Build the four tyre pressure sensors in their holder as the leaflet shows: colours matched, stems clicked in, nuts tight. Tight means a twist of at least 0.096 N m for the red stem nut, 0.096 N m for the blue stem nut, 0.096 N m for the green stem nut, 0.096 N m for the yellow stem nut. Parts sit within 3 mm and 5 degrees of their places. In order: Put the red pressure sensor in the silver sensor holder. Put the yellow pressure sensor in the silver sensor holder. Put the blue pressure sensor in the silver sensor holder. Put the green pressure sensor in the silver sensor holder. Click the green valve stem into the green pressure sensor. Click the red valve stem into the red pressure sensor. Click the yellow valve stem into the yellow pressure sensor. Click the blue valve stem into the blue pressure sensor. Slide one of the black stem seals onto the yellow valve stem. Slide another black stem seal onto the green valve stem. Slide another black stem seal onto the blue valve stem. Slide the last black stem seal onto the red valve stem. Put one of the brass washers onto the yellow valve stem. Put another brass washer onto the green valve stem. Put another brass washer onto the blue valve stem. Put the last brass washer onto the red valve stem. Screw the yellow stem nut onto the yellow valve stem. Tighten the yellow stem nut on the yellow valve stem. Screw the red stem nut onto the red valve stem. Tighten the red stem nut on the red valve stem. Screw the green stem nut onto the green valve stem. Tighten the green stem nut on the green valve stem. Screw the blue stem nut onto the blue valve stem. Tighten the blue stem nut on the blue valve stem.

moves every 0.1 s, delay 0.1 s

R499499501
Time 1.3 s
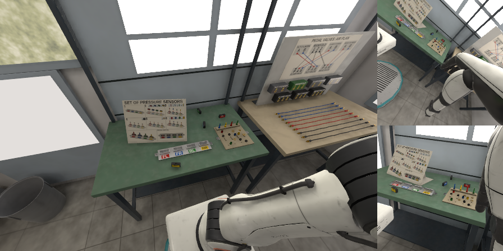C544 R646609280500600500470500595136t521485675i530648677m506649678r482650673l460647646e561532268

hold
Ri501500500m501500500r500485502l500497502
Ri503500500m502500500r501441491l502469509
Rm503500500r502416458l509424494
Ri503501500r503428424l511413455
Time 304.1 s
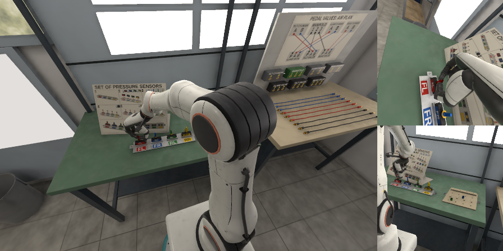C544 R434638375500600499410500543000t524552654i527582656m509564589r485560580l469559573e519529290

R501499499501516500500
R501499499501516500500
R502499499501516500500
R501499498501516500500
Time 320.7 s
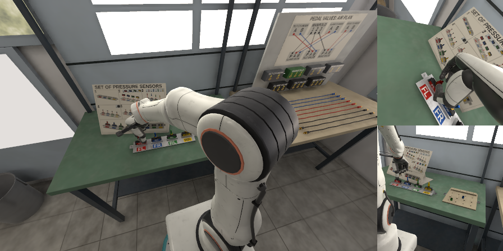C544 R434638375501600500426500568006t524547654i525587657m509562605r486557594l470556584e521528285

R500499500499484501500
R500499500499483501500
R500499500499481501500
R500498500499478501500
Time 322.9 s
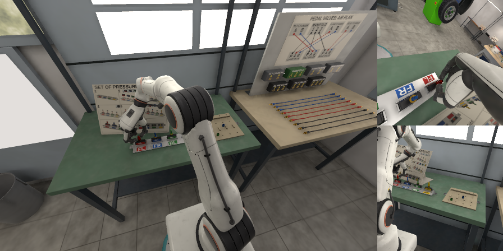C544 R433638374500600500436500423006t524547654i525587657m509562605r486557594l470556584e502545319

R501500499500492500500t500505500i500495500
Ri500495500
Ri500494500
R501499499500500500500t500498500i500499499
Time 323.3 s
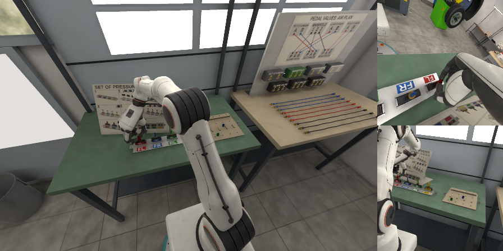C544 R433638374500600500444500417001t524551654i525584657m509562605r486557594l470556584e501547321

Rt501502498i501495497m500500499r500500499l500500499
Rt501507496i502492495m500500495r500500496l500500496
Rt501511495i502490495l501500496
R502499500500501500500m500500495r500500496l501501496
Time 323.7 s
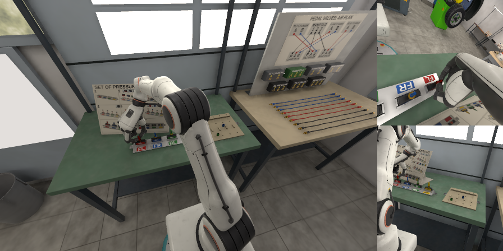C544 R433638374500600500444500417000t525550653i526581656m509562602r486557591l470556582e501547320

R501500500500508500500t501510496i501491496m500500496r500500496l501501496
R501501500500517500500m500500496r500500496
R501500501501531500500m500500496r500501496l500501497
R502499501501543501500m500500496r499501496l500501497
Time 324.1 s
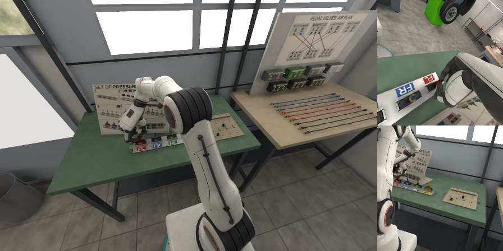C544 R433639374501600499429500429000t524551653i526581656m509562597r486557586l470557577e505542316

R503499500501548501500m500500496r499501496l500501497
R503499500501549501500m500500496r499501496l500501497
R503499500502543501500
R503499499502536501500m500501497r500502498l500501498
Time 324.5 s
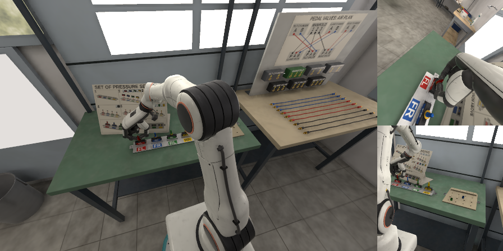C544 R433639374501600498400501492000t524551653i526581656m509562592r486558581l469558574e514533301

R502499499502531501500
R502499499502529501500m500502498r500502499
R502499499502525500500
R501499499502519500500
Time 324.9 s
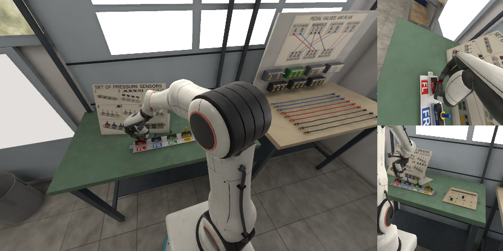C544 R434639375500600498408501538000t524551653i526581656m509563589r486560580l469559572e519529290

R501499499502516500500
R501499499501516500500
R501499499501516500500
R501499499501515500500
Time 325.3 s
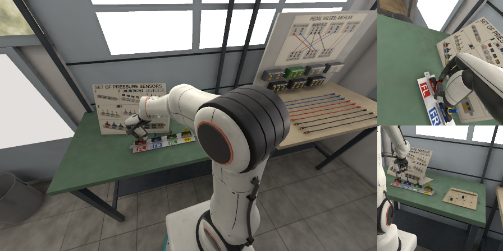C544 R434639375500600499421500561000t524551653i526581656m509564589r486560580l469559572e521528286

R501499499501515500500
R501499499500516499500
R501499499500516499500
R500499499501515499500
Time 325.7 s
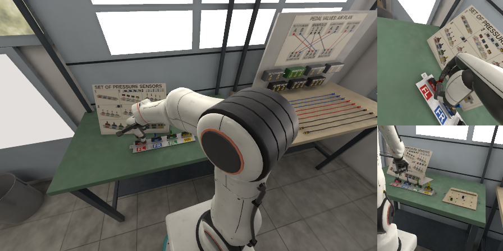C544 R434639374500600499438501578000t524551653i526581656m509564589r486560580l469559572e521528284

R501499499501515500500
R501500499500516500500
R501500499500516499500
R501500499500518499500
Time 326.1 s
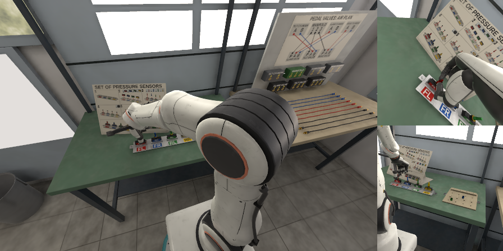C544 R434639374499600499458500591000t524551653i526581656m509564589r486560580l469559572e520528283

R501500498500525499500
R501500498500532499500
R501500499500536499500
R501500499500541498500
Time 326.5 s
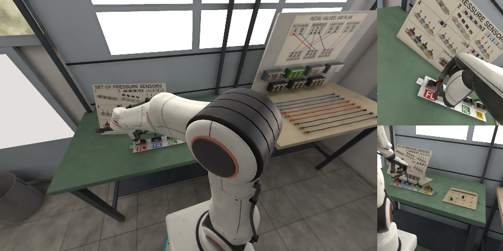C544 R435639374498600500498500600000t524551653i526581656m509564589r486560580l469559572e514529286

R501500498499545498500
R500501497499548498500
R500501498499549498500
R500501498499550499500
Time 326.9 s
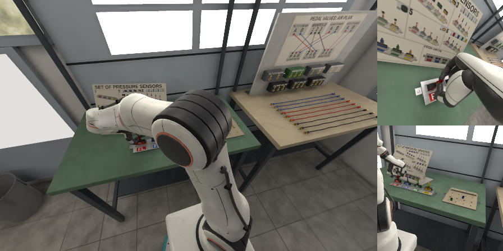C544 R435638374499600501562500578000t524551653i526581656m509564589r486560580l469559572e497536294

R501501498498551499500
R500501498498552499500
R499502498498553499500
R499502498498554500500
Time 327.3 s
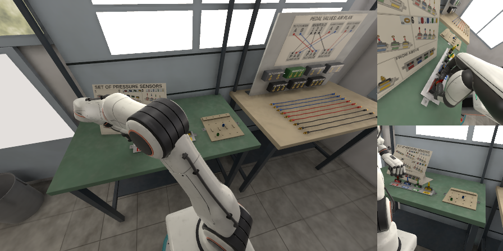C544 R434638373500600502599500511000t524551653i526581656m509564589r486560580l469559572e483550308

R500501499498554501500
R500501499498554501500
R500501500498551501500
R500501500498547502500
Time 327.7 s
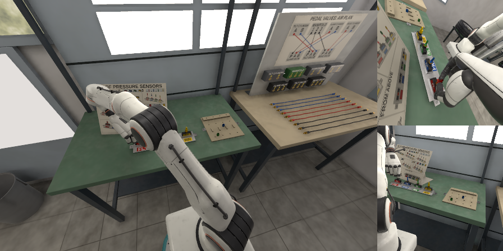C544 R434638373501600502576500435000t524551653i526581656m509564589r486560580l469559572e480561322

R500500500498539502500
R500500500499528502500t502506498i501494498
R500499500499514502500t500501500i500499500
Rt500499500i500501500
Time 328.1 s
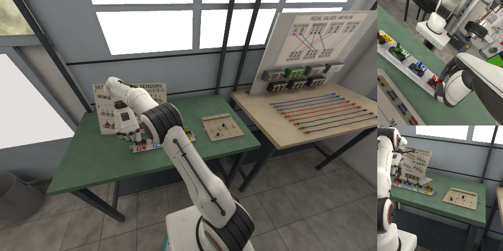C544 R433638373502600501535500406000t524551653i526581656m509564589r486560580l469559572e484562326

R501499499t500498500i500502500
R501498499500495501500t500498500i500502500
R502498499500484501500t500498500i500502500
R502499499500472501500t500498500i500502500
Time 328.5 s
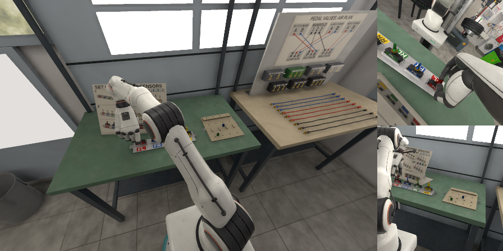C544 R433638373500600500539500408004t524549654i526584657m509564589r486560580l469559572e484561325

R502499498500461500500
R502499498501454499500i499502500m500499505r500498503l500499502
R502499498501450499500m500499508r500498509l501497508
R502499498501448499500t501499501m500501510r500498508l500499506
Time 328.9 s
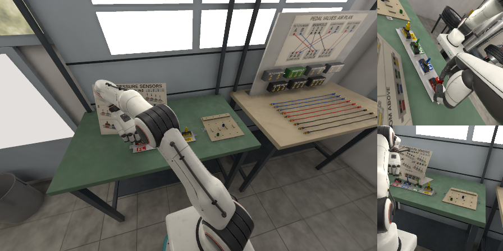C544 R434638373499600500585501447006t524547654i525586656m509563591r486559581l469559573e480557317

R502499499501448499500m500500509l500499503
R502498500501448499500m500501505r500500503l501498504
R502497500501447499500m500500503r500500503l501498505
R501497499502448500500m500500503r500500503l501499505
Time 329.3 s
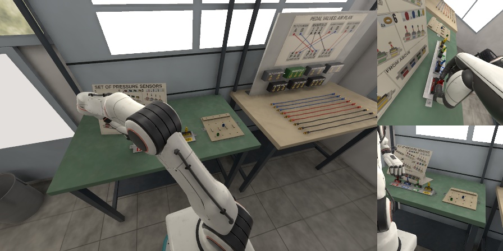C544 R435638373500600499597501524008t525546655i525587657m509563601r486558589l469556580e487544303

R501497499502449500500r500500503
R501498500501449500500r500500503
R501498500501451501500m500499502
R501498500501452502500l500500501
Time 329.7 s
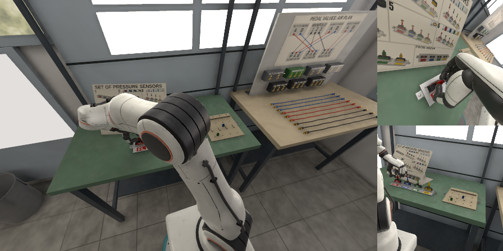C544 R435639374501600499552500585007t525546655i525587657m509563604r486557593l470555584e504533291

R501497500501453502500
R501497500501454501500
R501497500501461502500
R501498501501472502500
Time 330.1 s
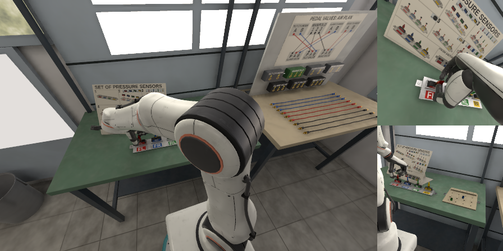C544 R435638374502600499485501599007t525546655i525587657m509562605r486558594l469555585e517528285

R501498501501480502500
R501498500500482502500
R501498500500482501500
R501498501500482501500
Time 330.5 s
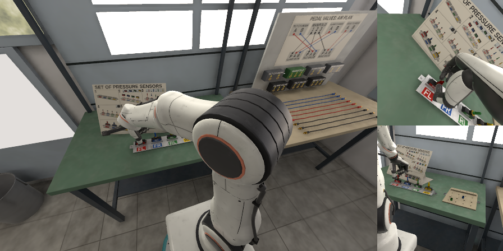C544 R434638374501600500454501589007t525546655i525587657m509562605r486558594l469555585e520528283

R501498501500483501500
R501498501500484501500
R501499501500485501500
R501499501500485501500
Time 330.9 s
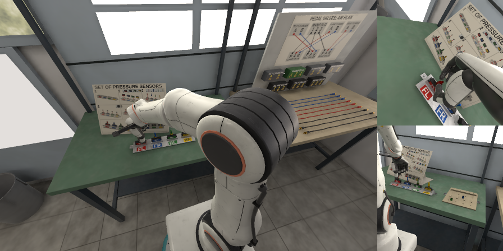C544 R434638374501600500433501574007t525546655i525587657m509562605r486558594l469555585e521528285

R501499501500484501500
R501499500499484501500
R500499500499483501500
R500499500499480501500
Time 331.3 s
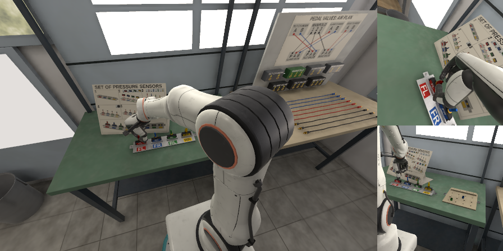C544 R434638374501600500417501555007t525546655i525587657m509562605r486558594l469555585e520528288

R500499500499478501500
R500499500499477501500
R500499500499476501500
R500499500499470501500
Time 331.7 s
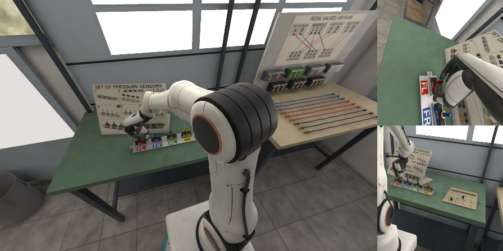C544 R434638375501600501403500524007t525546655i525587657m509562605r486558594l469555585e518530294

R499500499499463500500
R499500499499458500500
R500500499499453500500
R500500499498454500500
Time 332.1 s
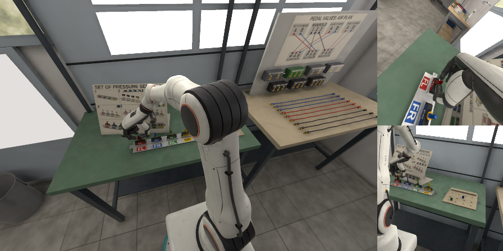C544 R433638374500600502406500467007t525546655i525587657m509562605r486558594l469555585e510537309

R500500498498461499500
R501500498498472499500
R501500499498486499500
hold
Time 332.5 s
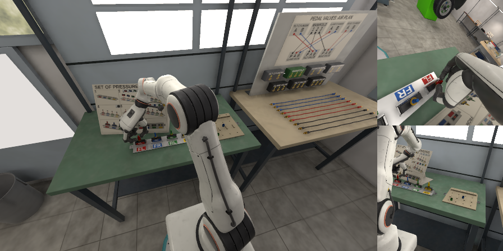C544 R433638374498600501434500425007t525546655i525587657m509562605r486558594l469555585e504544318

hold
hold
hold
hold
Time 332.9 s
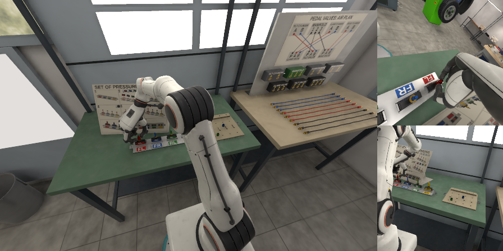C544 R433638374500600500435500424007t525546655i525587657m509562605r486558594l469555585e503545319

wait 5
R502498499500495500500
R502498499500491500500t500503500i501497500
R502499499500493500500t500505500i501495500
hold
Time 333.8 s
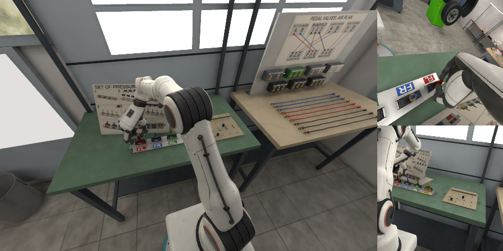C544 R433638374499600500441500419005t525548655i525586657m509562605r486558594l469555585e502546320

R501499500t499504500i500495500
Rt500500499i500498499
Rt501506496i501493496m500500497r500500497l501501497
Rt502511494i503488493m500499495r500500496l501501496
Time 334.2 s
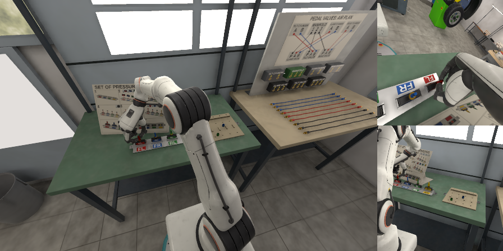C544 R433638374500600500442499418001t524550655i526582657m509562605r486558594l469555585e501546320

Rt502513494i503487493r500500496
R501499499500501500500t501514494i502487493m500500495r500500496l501501496
R501500500500508500500m500500495r500500496
R501501500500517500500r500500496l501501497
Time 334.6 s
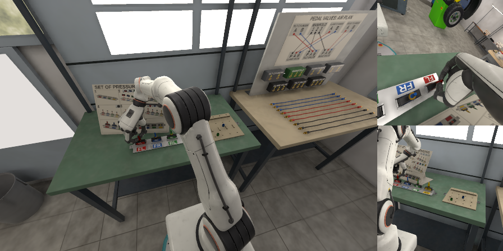C544 R433638374500600499441499420000t525551653i526581656m509561599r486558589l470557580e502546320

R502500500501532500500t502513494m500500496r500501496l500501497
R502499501501545500500m500500496r499501496l500501497
R503499501501549501500
R503499500501548501500m500501496r499501496l500501497
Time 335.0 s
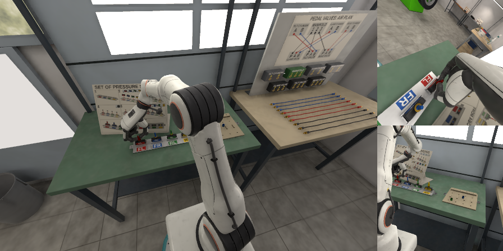C544 R433639374501600499408501461000t524551653i526581656m509561593r486558584l470558576e511536308

R503499500502543501500
R503499499502535501500
R503499499502530501500m500502499r500502498l500500499
R502499499502528501500
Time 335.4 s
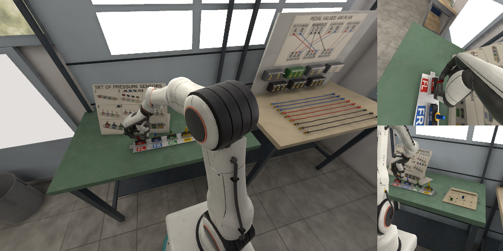C544 R434639375500600498402501520000t524551653i526581656m509562590r486559581l469559573e517530294

R502499499502524500500
R502499499501519500500
R501499499501516500500
R501499499501516500500
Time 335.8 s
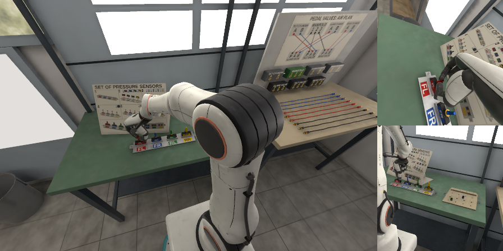C544 R434639375500600499415500552000t524551654i526581656m509564589r486561580l469559573e520528288

R501499499501516500500
R501499499501515499500
R501499499501515499500
R501499499501515500500
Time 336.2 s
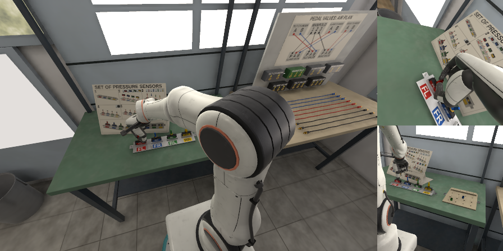C544 R434639374500600499429500571000t524551654i526581656m509564589r486561580l469559573e521528285

R501499499501516500500
R501499499500516499500
R501499499500515499500
R502499499500515499500
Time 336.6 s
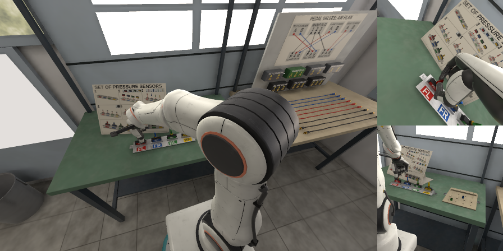C544 R434639374499600499448500586000t524551654i526581656m509564589r486561580l469559573e521528284

R502499499500516499500
R501500499500519499500
R501500498500526499500
R501500498500533499500
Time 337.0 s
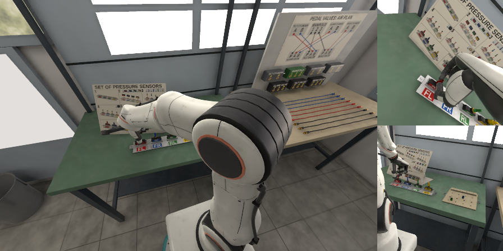C544 R434639374499600499474501597000t524551654i526581656m509564589r486561580l469559573e518528284

R501500499500537499500
R501500499500541499500
R501500498500546498500
R501500498499548498500
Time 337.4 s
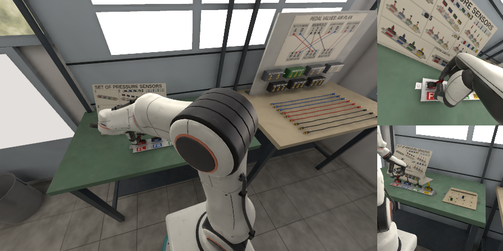C544 R435638374498600500532500595000t524551654i526581656m509564589r486561580l469559573e506532290

R500501498499549498500
R500501498499550499500
R500501498498551499500
R501501498498553499500
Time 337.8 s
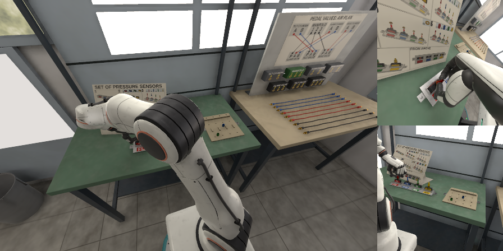C544 R435638373499600502588500547000t524551654i526581656m509564589r486561580l469559573e489542301

R500502498498553500500
R500502499498554500500
R500501499498554500500
R499501499498553501500
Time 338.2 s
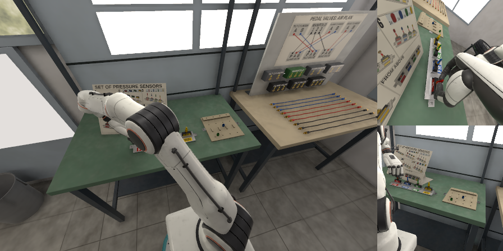C544 R434638373500600502595500468000t524551654i526581656m509564589r486561580l469559573e480557316

R499501500498551502500
R500501500498546502500
R500500500498538502500
R501500500499527502500t501507497i501492496
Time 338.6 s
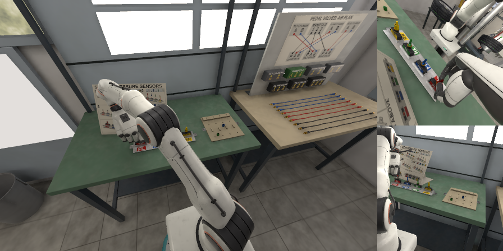C544 R433639373501600501549500413000t524551653i526581656m509564589r486561580l469559573e483562325

R501499500499513502500t500501500i500499500
Rt500499500i500501500
R501498499t500498500i500502500
R501498499500494501500t500498500i500502500
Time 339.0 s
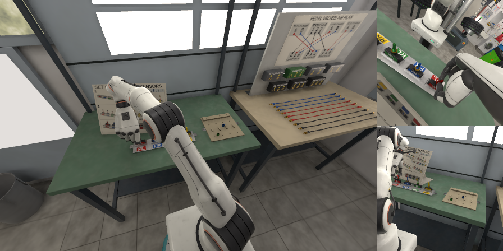C544 R433638373500600500533500406002t524550654i526582656m509564589r486561580l469559573e485561326

R501498499500483500500t500498500i499502500
R501499498500471500500t500498500
R502500498500460500500t501499500i500501500
R503499498501453499500i500502500m500498506r500500504l501498503
